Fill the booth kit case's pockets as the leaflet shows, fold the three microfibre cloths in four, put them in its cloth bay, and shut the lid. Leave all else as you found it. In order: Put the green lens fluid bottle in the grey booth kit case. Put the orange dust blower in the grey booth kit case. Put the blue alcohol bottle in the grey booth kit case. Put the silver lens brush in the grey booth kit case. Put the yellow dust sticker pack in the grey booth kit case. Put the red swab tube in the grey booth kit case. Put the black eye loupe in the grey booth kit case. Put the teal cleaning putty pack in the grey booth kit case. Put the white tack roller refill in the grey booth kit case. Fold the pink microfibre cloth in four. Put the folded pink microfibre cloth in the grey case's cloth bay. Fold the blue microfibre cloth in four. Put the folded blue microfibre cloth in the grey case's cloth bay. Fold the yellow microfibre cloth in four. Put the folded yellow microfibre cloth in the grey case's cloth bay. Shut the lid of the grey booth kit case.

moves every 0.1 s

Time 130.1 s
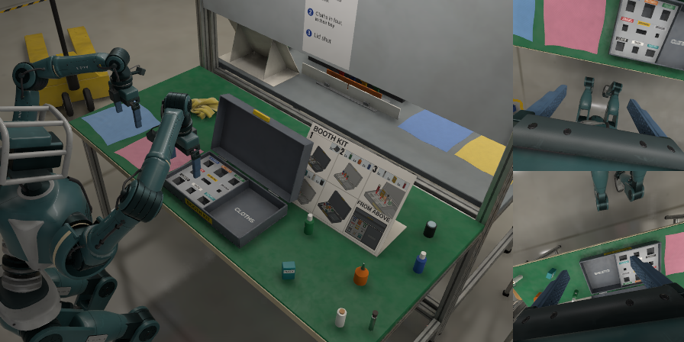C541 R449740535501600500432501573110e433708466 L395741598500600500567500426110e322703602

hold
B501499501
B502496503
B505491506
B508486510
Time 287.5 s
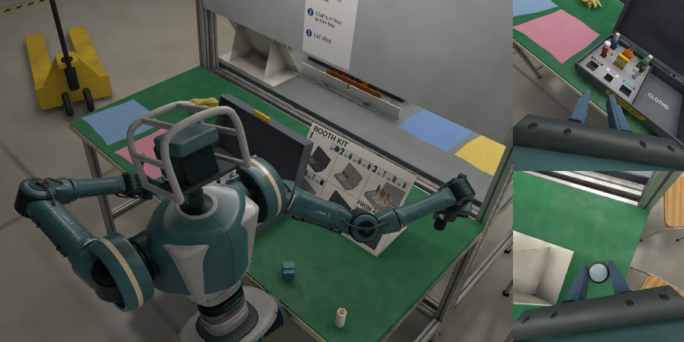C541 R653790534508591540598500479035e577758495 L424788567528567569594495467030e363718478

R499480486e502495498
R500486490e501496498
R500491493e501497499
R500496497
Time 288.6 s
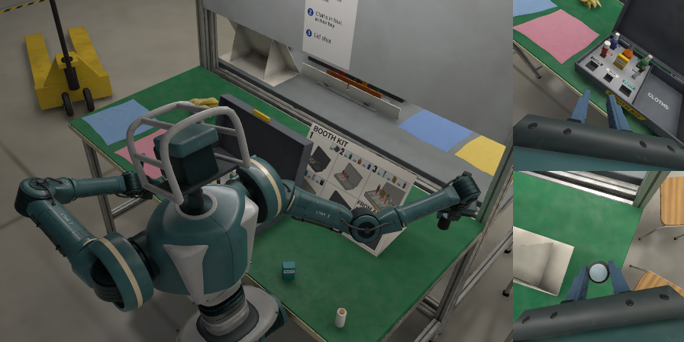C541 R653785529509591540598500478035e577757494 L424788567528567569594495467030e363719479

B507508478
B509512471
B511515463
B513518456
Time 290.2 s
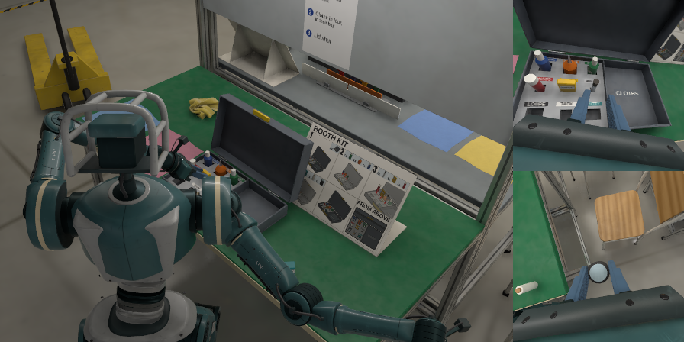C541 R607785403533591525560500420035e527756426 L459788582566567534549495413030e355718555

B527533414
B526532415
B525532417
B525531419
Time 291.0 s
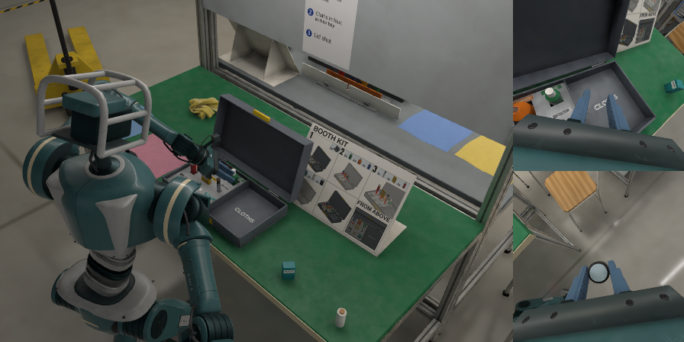C541 R535785351540591507517500401035e474757407 L484788577574567500505494400030e379718600

B518522442
B516520448
B513518455
B511515462
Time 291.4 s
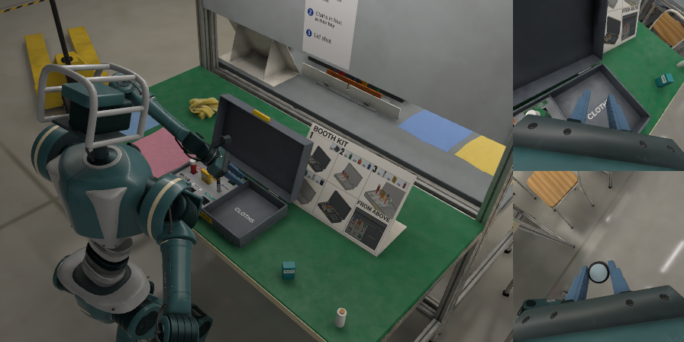C541 R507785342541591501502500400035e456757407 L491788573574567489490494401030e391718612

B509512469
B507509476
B504507484
B502504492
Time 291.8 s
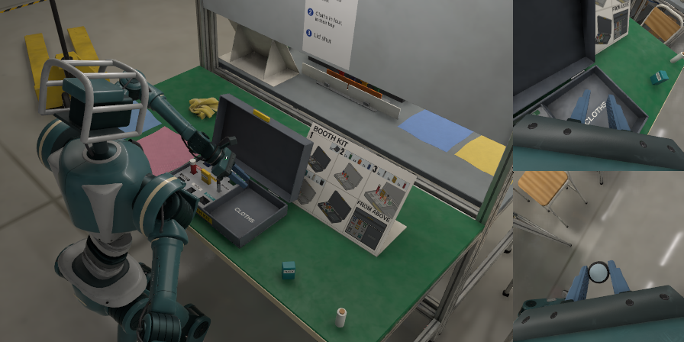C541 R493785339541591498494500400035e447757407 L495788571573567483482494402030e398718617

hold
hold
hold
hold
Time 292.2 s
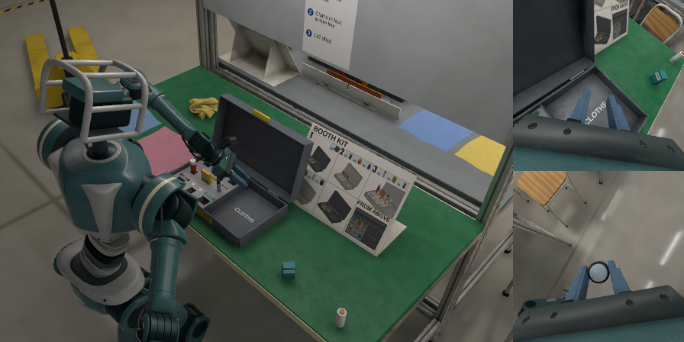C541 R493785339541591498494500400035e446757408 L495788571572567483482495402030e398719617

hold
R504500503500499500500 L499498501
R510500506500498500500 L497494501
R519500512500496500500 L494489502
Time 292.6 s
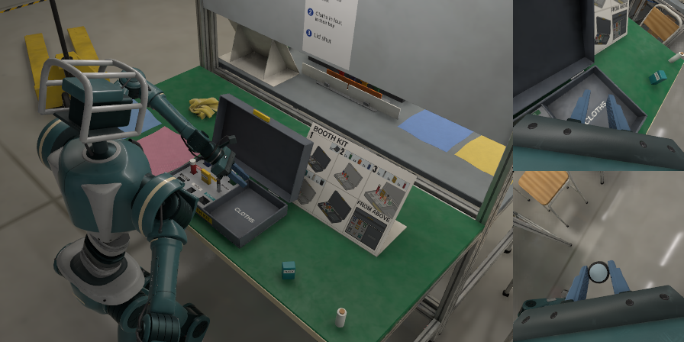C541 R495785341541591498496500400035e447757408 L494787571572567483482494402030e397718617

R526500517500495500500 L491484503
R534500522500493500500 L487482506499499501500
R538500524500492500500 L482481508499497502500
R540500526500491500500e521508505 L475484512498494503500
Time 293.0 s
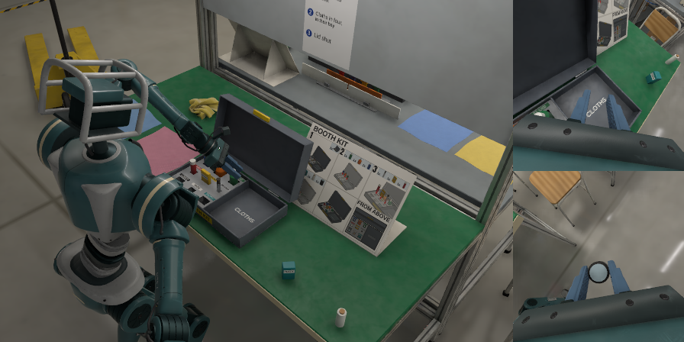C541 R509785350540591502506500400035e452761409 L487779574572568484485493401030e391711619

R540500526500491500500 L469487515497492505500
R540499526500492500500 L464491519496490506500
R539500526501492500500 L461493520495489507500
R540500526501492500500 L459494521495488507500e463484505
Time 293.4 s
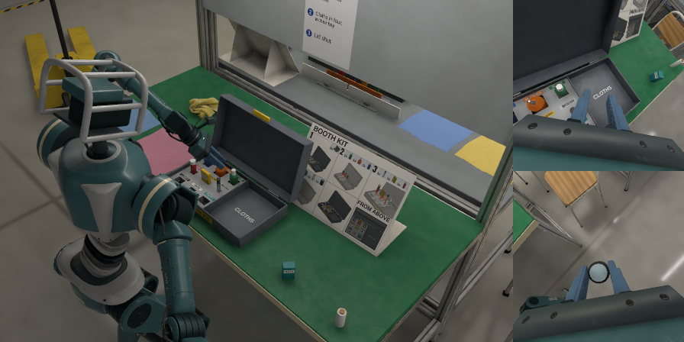C541 R526785361540591508518500402035e460763411 L472775582568573490500487401030e378705622

R540500526500492500500 L458493521495488508500
R538500527500492500500e523502507 L458493520495488508500
R535500530500492499500e521505508 L458494520495488508500
R531500534500493499500e516508509 L458494521495488508500
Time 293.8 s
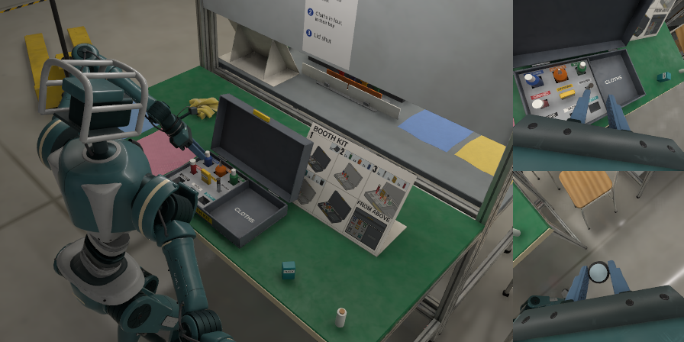C541 R542785373539591512529500404035e470763414 L454772590561579496520481404030e361699623

R527501538500494500500e511510509 L459494521495488507500
R523501541500494500500e509513510 L459495521495488507500
R521501543500495500500e506512509 L459497520494488507500e455511499
R520501543501495500500e501507504 L460500520492489507500e454522500
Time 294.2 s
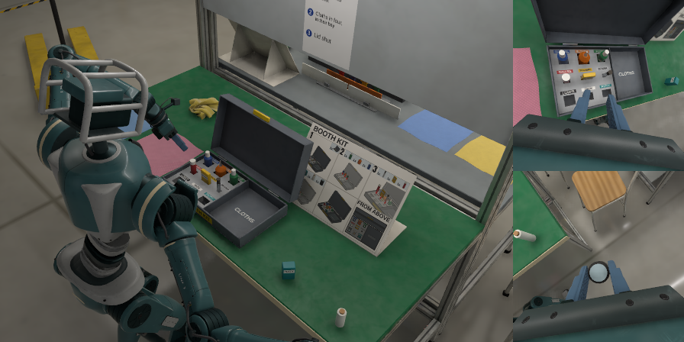C541 R551786391538592514537499407035e473768418 L437770599553585500538476411030e342700622

R519502543501495500500 L461503520491490506500e453527498
R519502544501494500500 L462506519491491505500e455531495
R521501544500495500500e504499501 L463507519491491504500e457531492
R521502544500495500500 L463508519490491504500
